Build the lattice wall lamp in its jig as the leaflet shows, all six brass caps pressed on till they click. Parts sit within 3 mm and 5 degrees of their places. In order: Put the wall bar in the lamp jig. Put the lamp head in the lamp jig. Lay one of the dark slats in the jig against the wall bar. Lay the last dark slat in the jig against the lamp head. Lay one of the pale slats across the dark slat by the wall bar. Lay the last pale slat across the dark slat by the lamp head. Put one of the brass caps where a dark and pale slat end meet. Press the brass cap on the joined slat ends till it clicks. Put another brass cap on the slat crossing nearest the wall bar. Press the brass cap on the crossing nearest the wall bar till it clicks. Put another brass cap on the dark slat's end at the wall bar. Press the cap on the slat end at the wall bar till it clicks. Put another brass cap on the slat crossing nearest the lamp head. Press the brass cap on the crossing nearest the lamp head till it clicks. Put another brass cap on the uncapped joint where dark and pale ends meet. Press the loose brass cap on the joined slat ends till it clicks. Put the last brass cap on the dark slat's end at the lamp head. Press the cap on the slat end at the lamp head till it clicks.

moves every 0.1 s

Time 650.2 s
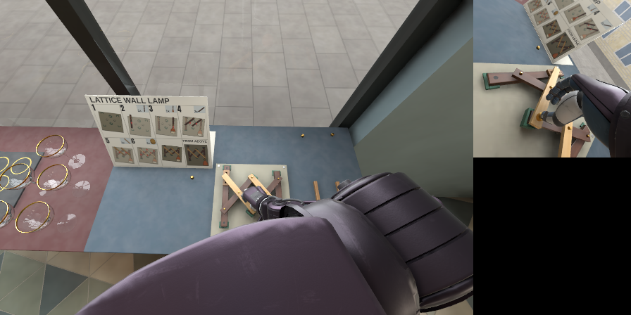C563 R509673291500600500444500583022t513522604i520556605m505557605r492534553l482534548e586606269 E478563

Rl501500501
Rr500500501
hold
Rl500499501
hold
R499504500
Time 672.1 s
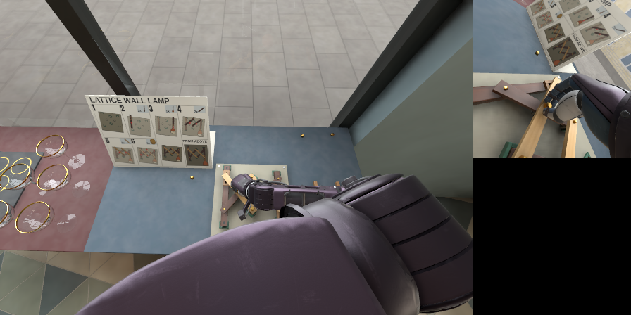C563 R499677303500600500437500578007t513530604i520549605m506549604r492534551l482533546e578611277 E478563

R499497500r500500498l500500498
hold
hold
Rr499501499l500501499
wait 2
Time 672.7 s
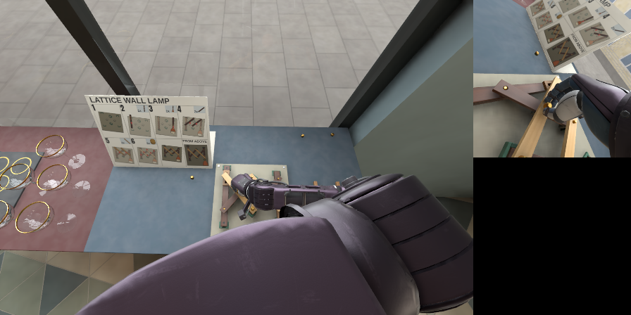C563 R499676303500600500437500578007t513530604i520549605m506549604r491535548l482535543e578611277 E478563

hold
Rr500501499l500501499
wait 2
R499501500t500506498i499497499m500498499
R499502500t501500500i500499500m500499500r500499501l500499501
Rt500498500i500502500m500502500
Rt500496500i500504500m500504500
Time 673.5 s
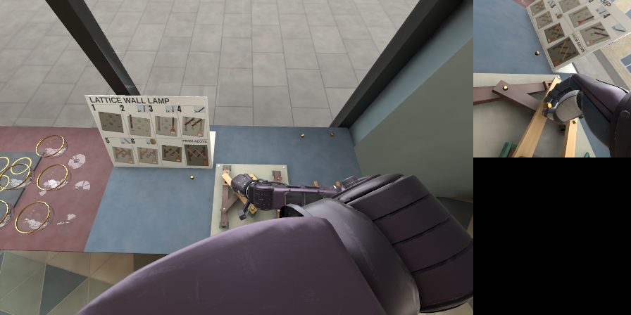C563 R499677303500600500437500578009t513528604i520550605m506549605r492534548l482534543e578611276 E478563

Rt500491500i500510500m500510500r500500501l500500501
Rr500500503l500500503
Rr500499503l501499502
Rt500498500r500500505l501499505
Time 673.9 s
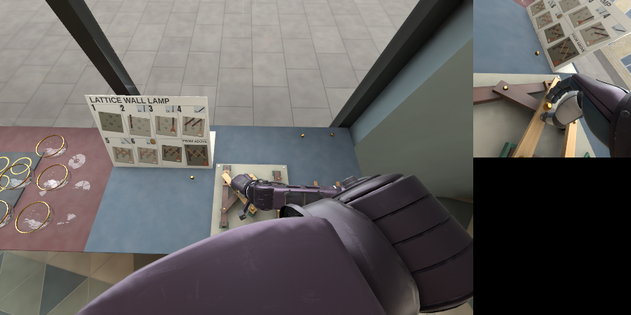C563 R499677303500600500437500578026t513520605i520559605m506559605r492534550l481534545e578611276 E478563

Rr500500504
R499495500501500500500
R498485500502501501500r500500502e505495503
R491473502506503505500l500500501e503497500
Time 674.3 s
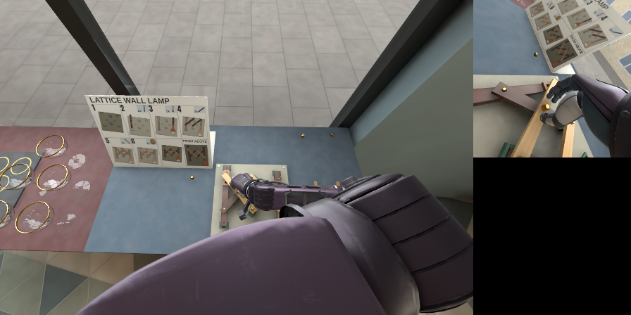C563 R499674303499600501438498578028t513519604i520560605m506560605r492534555l482533549e579611277 E478563

R478464507511507510500
R462467512513511513500
R450480517512513515500
R442492521507513513500
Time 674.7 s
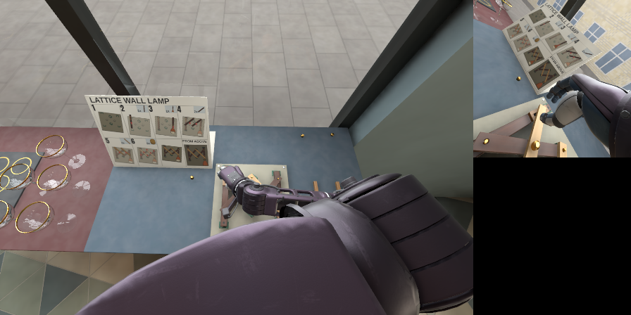C563 R485662308483597518451476584028t513519605i520560605m506560605r492534556l482533550e570618272 E478563

R438498524500514509500e436528499
R438505525493515502500e426522509
R440514525488514494500
R450524519486512490500
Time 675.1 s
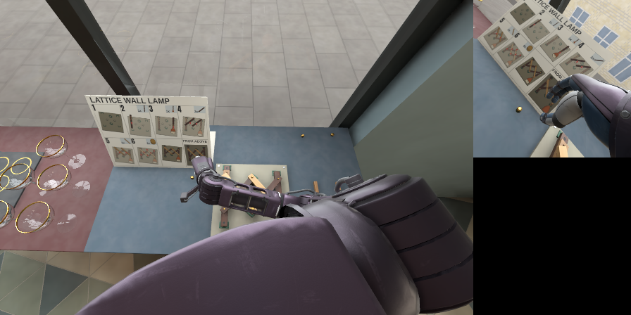C563 R460664318484598515471481594028t513519605i520560605m506560605r492534556l482533550e541627274 E478563

R466532512487510489500
R482533506490507490500
R492526502494504493500
R498515501497502496500
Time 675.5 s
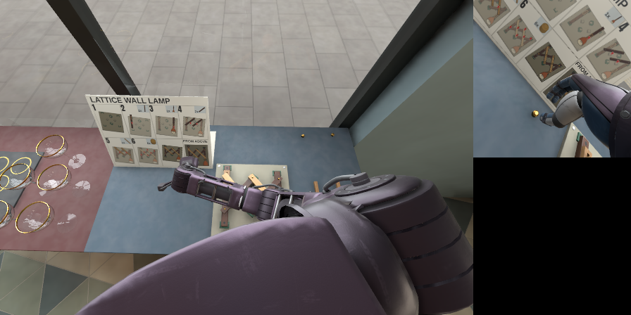C563 R451677321498600501480499598028t513519605i520560605m506560605r492534556l482533550e521626276 E478563

R500506500
hold
hold
hold
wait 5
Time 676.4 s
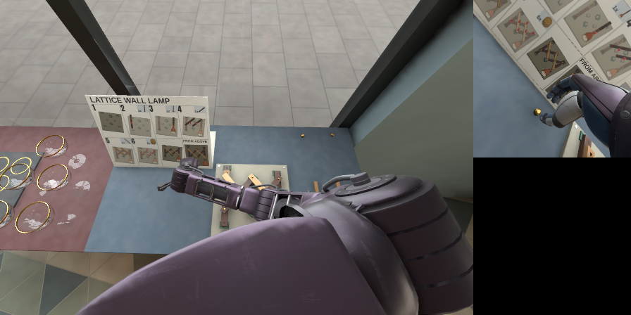C563 R451678321500600500481500598028t513519605i520560605m506560605r492534556l482533550e520626276 E478563

R500507499
R500514499
R500520499
R500522499
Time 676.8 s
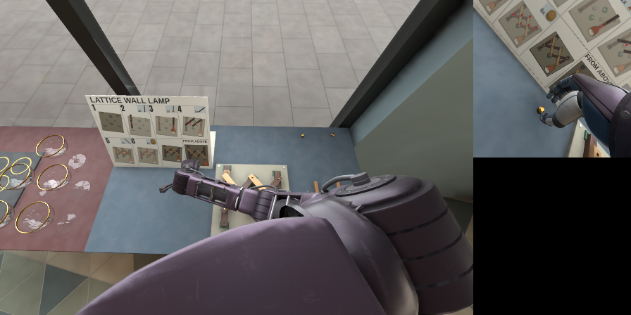C563 R451683321500600500481500598028t513519605i520560605m506560605r492534556l482533550e519626276 E478563

R500518500
R500511500
hold
R499501499
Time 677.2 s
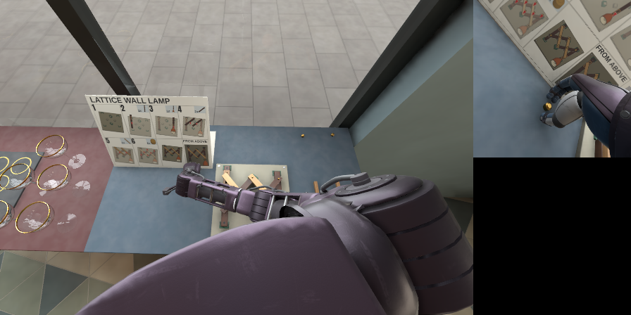C563 R451689321500600500481500598028t513519604i520560605m506560605r492534556l482533550e518626275 E478563

hold
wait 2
Rt500512500i500488500m500489500
hold
Rt500503500i500498500m500499500
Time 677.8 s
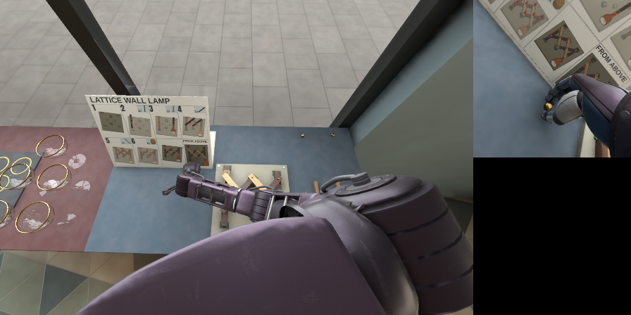C563 R451689321500600500481500598013t512526605i520551606m506552605r492534556l482533550e517626275 E478563

Rt501508498i499497499m499497499r500500499l500500499
Rt501512496i499495498m499495498r500500497l500500498
Rt501513496i499493498m500493498l501500498
Rl501500498
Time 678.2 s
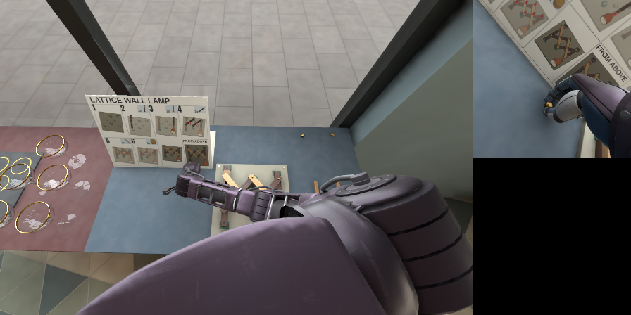C563 R451689321500600500481500598007t513531604i520550605m505550605r492534553l482533548e517626275 E478563

Rr500500498l501500498
Rr500500498
Rm499495498r500500498l500500498
hold
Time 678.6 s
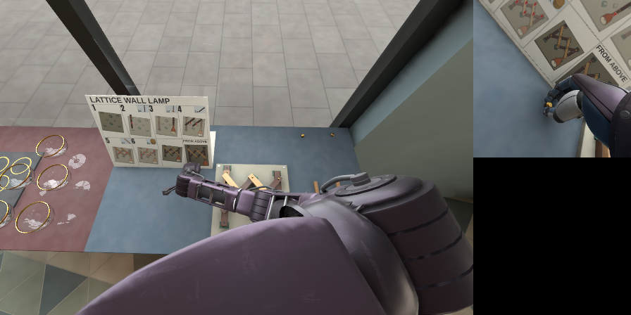C563 R451689321500600500481500598007t513531604i520550605m505551605r492534551l483533546e517626275 E478563

Rr500500498l500500498
hold
R500498500
R500490499t501509497r500501498l500501499e505500504
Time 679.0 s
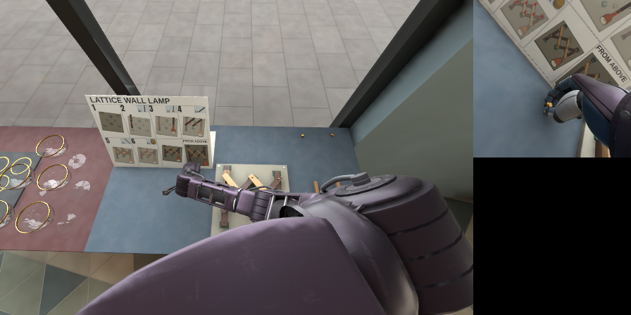C563 R451688321500600500481500598007t513531604i520550605m505550605r492533549l482533544e518626275 E478563

R503481496
R515474485500497499500
R529473472500494499500
R540478461500492500500
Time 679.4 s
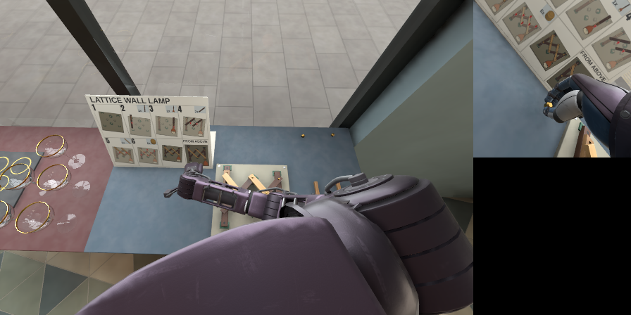C563 R457679315500600500477500597007t513531604i520550605m505550605r492534548l482534544e529628273 E478563

R544485456500492500500e554505467
R545490454499491500500e549502449
R545493455500491499500e547496445
R540497461501493499500
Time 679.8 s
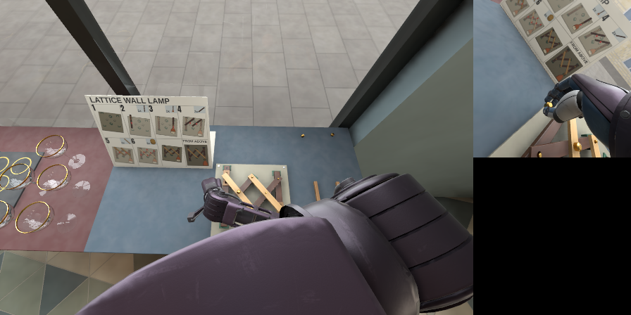C563 R473674299499600499466500594007t513531604i520550605m505550605r492534548l482534544e550628255 E478563

R533502468500495499500
R521508479500497499500
R510511489500498500500
R503508495
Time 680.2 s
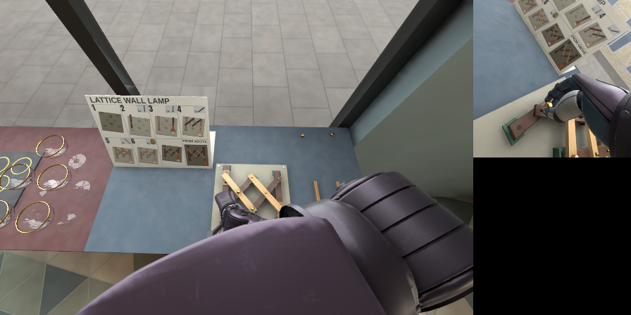C563 R486676288500600500460500591007t513531604i520550605m505550605r492534548l482534544e561625249 E478563

hold
hold
hold
hold
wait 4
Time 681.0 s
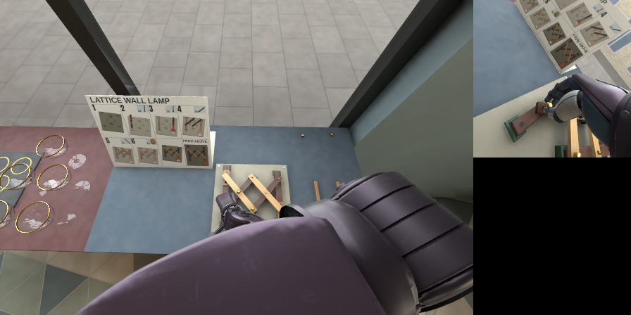C563 R486676287500600500459500591007t513531604i520550605m505550605r492534548l482534544e561624248 E478563

hold
R499502500
R499504500
R499504500
R499503501
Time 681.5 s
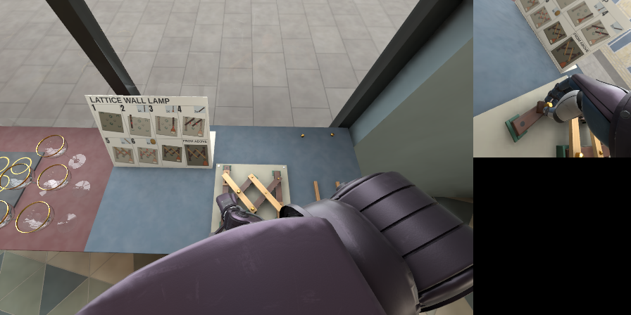C563 R486678287500600500459500591007t513531604i520550605m505550605r492534548l482534544e561624248 E478563

R499503501
R499503500
R499503500
R499503500t500509497i499495498r499501499l500501499
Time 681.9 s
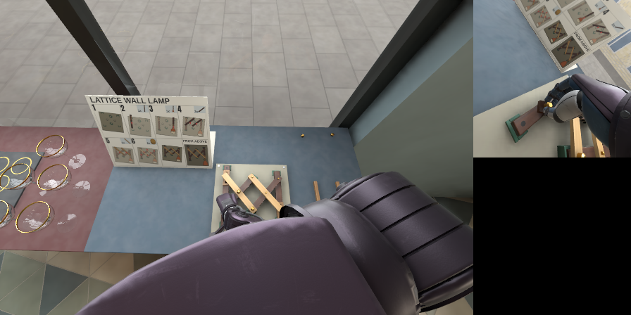C563 R486679287500600500459500591007t513531604i520550605m505550605r492534548l482534544e561625248 E478563

hold
hold
hold
hold
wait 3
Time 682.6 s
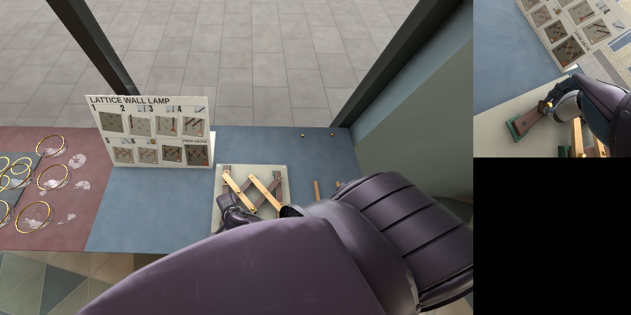C563 R486679287500600500459500591007t513531604i520550605m505550605r491535547l482535543e561625248 E478563

R499500501t500505499i499497500m500497499
R498500502t501500500i500499500m500499500
R498499502t500498500i500502500m500502500
R499498501t500497500i500505500m500505500
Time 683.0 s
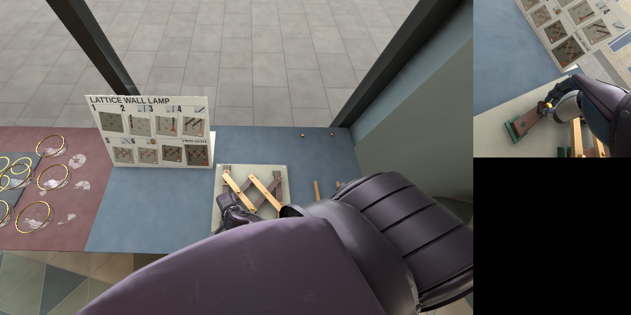C563 R486679288500600500459500591010t513528604i520551605m505551605r491535547l482535543e561625249 E478563

R499494500t500497500i500505500m500505500
R499490500i500503500m500503500
R497491504t500497500r500500501l500500501
R495495508t500497500i500501500m500501500r500499505l501498502
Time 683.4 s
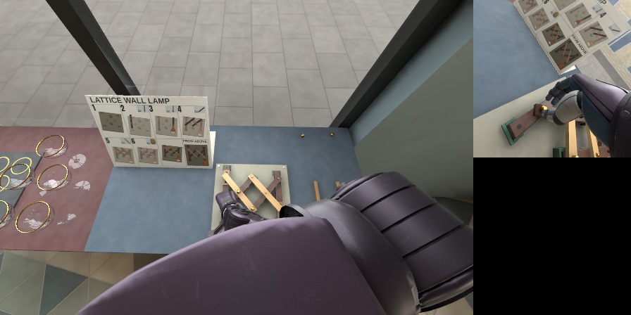C563 R486676288500600500460500591017t513525604i520555605m505555605r491535547l482535543e561625249 E478563

R494499510i500502500r500499504l500498504
R495501509t500498500l500499503
R496503506r500500502l500500502
R498503502m500501500l500500503
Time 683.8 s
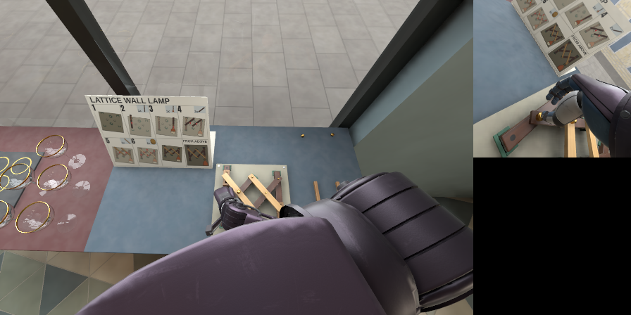C563 R484676292500600500459500591021t512522604i520556605m505556605r491534552l482533547e559625251 E478563

R499502500r500500502
Rr500500502
Rl501500501
Rr500500502
Rl501500501
hold
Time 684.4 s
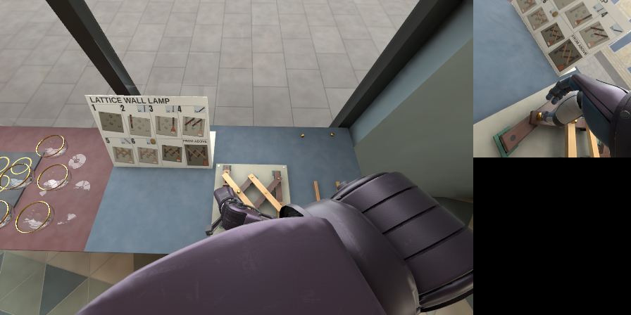C563 R484676292500600500459500591021t512523604i520557605m505557605r491534555l482533550e559626251 E478563

Rt500499501
R499503500
R499507500
R499509500
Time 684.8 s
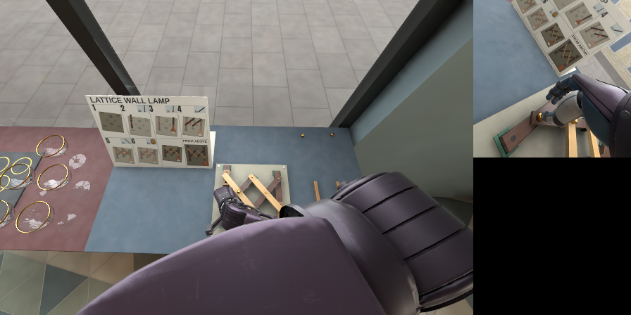C563 R484676292499600500459500591022t512522605i520557605m505557605r491534555l482533550e559626252 E478563

Rt501499500
R500509500500500499500
hold
Rt502498501
hold
Rt503498501
R500507500
R500503500
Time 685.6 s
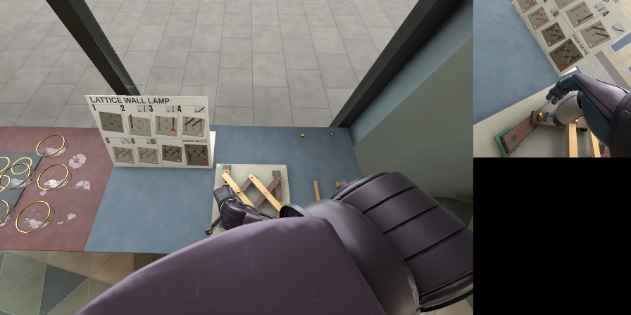C563 R484676292500600499459501591022t512522604i520557605m505557605r491534555l482533550e558626252 E478563

R500499500t503498501
R502497496
R503498491
R504500489t499501500e506497496
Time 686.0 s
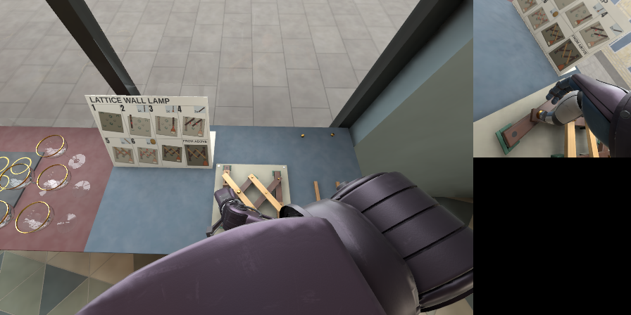C563 R485676291500600500459500591023t514521605i520557605m505557605r491534555l482533550e560625250 E478563

R503503491
R501507495
R500509498
R499507499
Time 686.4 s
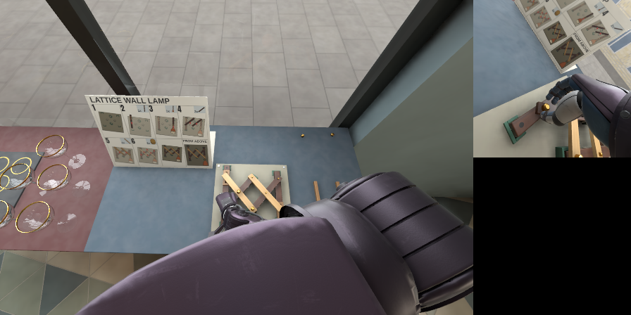C563 R486678288500600500459500591022t513522605i520557605m505557605r491534555l482533550e561625249 E478563

R499505500
Rt499500500
hold
hold
Rt500506500i500496501m501496501
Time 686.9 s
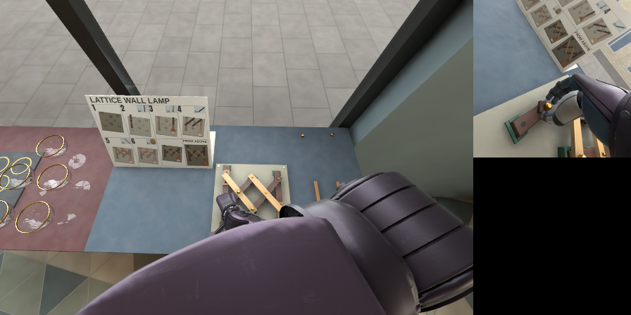C563 R486679288500600500459500591022t513522605i520556605m505557605r491534555l482533550e561625249 E478563

hold
Rt500506500i500495500m500495500
Rt500505500i500494500m500494500
Rt500505498i499496499m500497499
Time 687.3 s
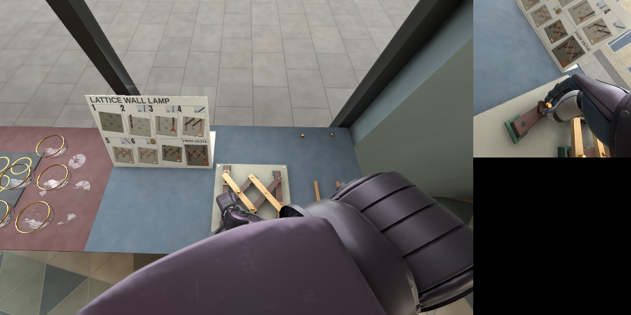C563 R486679288500600500459500591010t513528605i520550606m505550606r491534555l482533550e561625249 E478563

Rt501509497i499495498m500497498r500500498l500500498
hold
Rt501510497m499497499r500500498
Rt501510497i499496499m499496499r500500498l501500498
Rt501511496i499495498r500500498
Rt501511496i499494498m500496498r500500498l501500498
Rr500500498l500500498
Rr500500498
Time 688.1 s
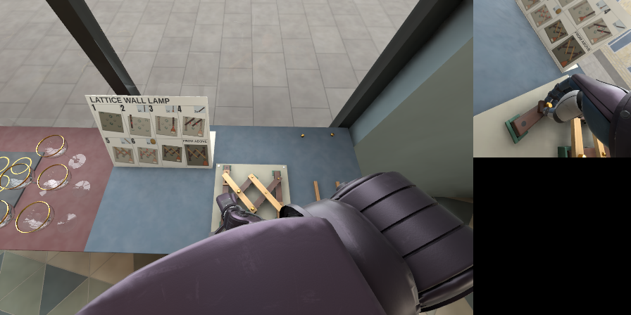C563 R486679288500600500459500591007t513530604i520549605m505549604r492534550l482533546e561625249 E478563

Rr500500498l500500498
R499500501
Rr500501498l500501498
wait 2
R498498501
R498497501r500501499l500501499
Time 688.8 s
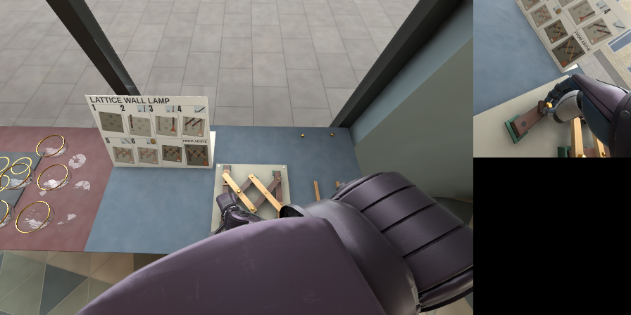C563 R486679288500600500459500591007t513530604i520549605m505549604r492535548l482534543e561625249 E478563

hold
R499499501
hold
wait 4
R499502501t500506498i500497499m500498499
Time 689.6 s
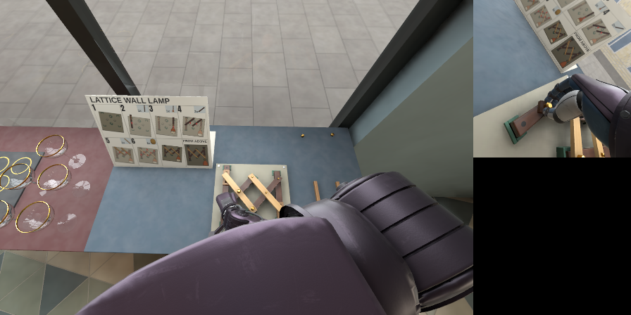C563 R486678288500600500459500591007t513529604i520549605m505549604r492536547l482535542e561625249 E478563

R499503501t500499500i500499500m500499500
Rt500498500i500502500m500502500
Rt500497500i500505500m500505500
Rt500493500i500510500m500509500r500500501l500500501
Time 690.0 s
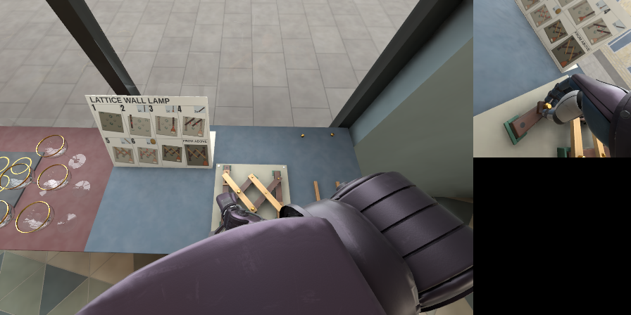C563 R486679288500600500459500591012t513526604i520551605m505551604r492536547l482535542e561625249 E478563

Rt500492500m500508501r500498503l501498504
Rt500494500r500499505l500499503
Rt500498500r500499503l500499505
Rm500501500
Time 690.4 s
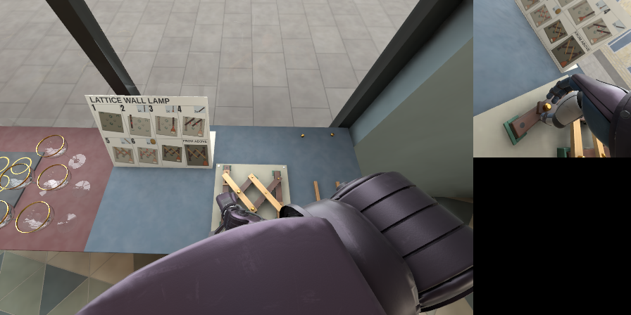C563 R486679288500600500459500591027t512519604i520559605m505559605r492534551l482534546e561625249 E478563

Rr500500502l501499503
R499501499l501499502
Rl500500501
Rr500500502l500500501
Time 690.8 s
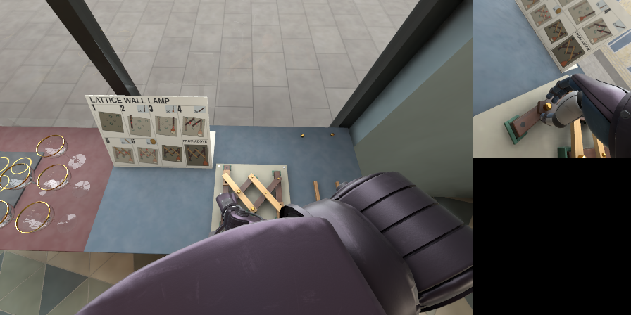C563 R486679288500600500459500591027t512519604i520559605m505559605r492534554l482533550e561625249 E478563

hold
Rr500500502
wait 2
R500489499501501501500
R504479499502502503500
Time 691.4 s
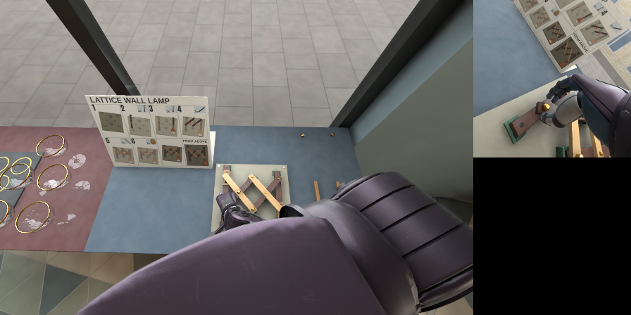C563 R486676287499600501460499592027t512519604i520559605m505559605r492534555l482533550e561624248 E478563

R521474499505506506500
R541474498509510509500
R555482496513513511500e551464472
R561493495516514509500e544460469
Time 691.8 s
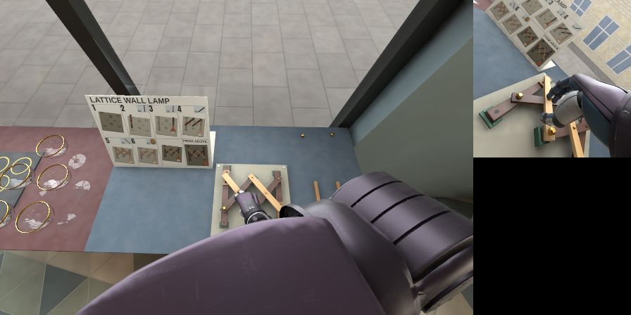C563 R504667287487598516476481595027t512519604i520559605m505559605r492534555l482533550e576615241 E478563

R563499495519516505500e531463464
R561500495520517500500e517470465
R559501495518519492500e506479470
R559501496514520486500
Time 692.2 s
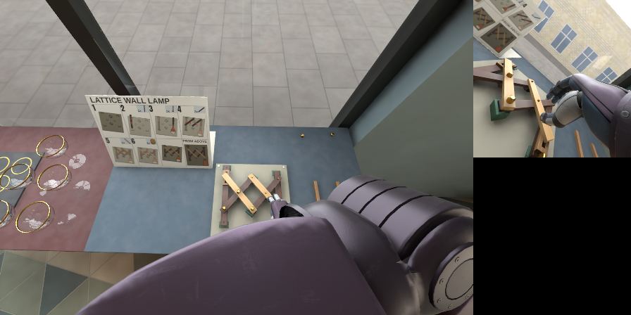C563 R530667287498591542497458590027t513519604i520559605m505559605r492534555l482533550e585602228 E478563

R559501496508522483500
R560501496502523483500
R560500494495522486500
R561500493490522491500e504484484
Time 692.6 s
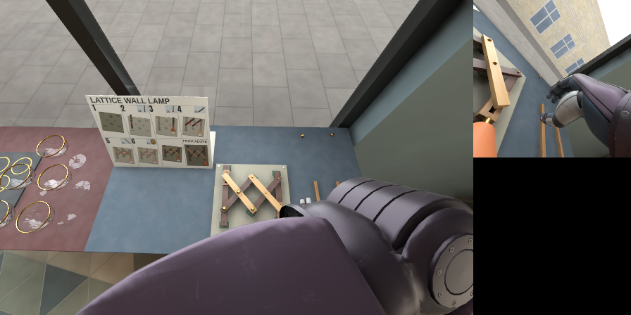C563 R557667284529588538516457589027t513519604i520559605m505559605r492534555l482533550e585598220 E478563

R561500491488521498500e509478487
R560499488488519504500e518471497
R551499488491515507500e533467522
R539500490493512508500e547466562
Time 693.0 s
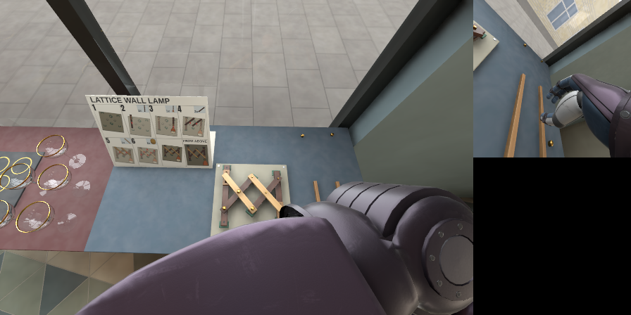C563 R579667279529594517540472587027t513519604i520559605m505559605r492534555l482533550e594586221 E478563

R535500491494511508500e546465588
R542501488493511510500e533462597
R551503484493513513500e517463590
R554508483494513514500e505474566
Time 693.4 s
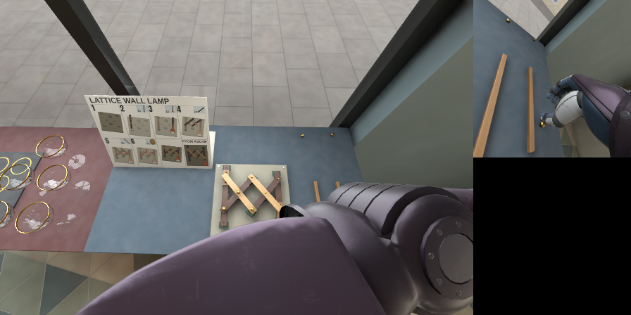C563 R597669272514599505557488581027t513519604i520559605m505559605r492534555l482533550e607571257 E478563

R546517486496512512500e500490531
R531522490497509510500e499503502
R515521494498506507500e500506488
R505514498498503503500
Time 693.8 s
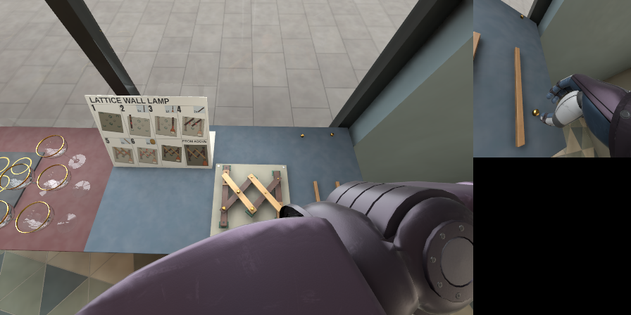C563 R608677269500600501566499575027t513519604i520559605m505559605r492534555l482533550e607570262 E478563

R501506500499502501500
hold
hold
hold
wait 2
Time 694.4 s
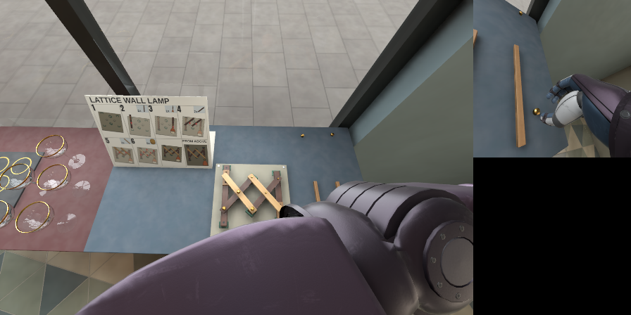C563 R608678269500600500567500574027t513519604i520559605m505559605r492534555l482533550e607571261 E478563

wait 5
R499499501
hold
R498499501
hold
hold
R499500501
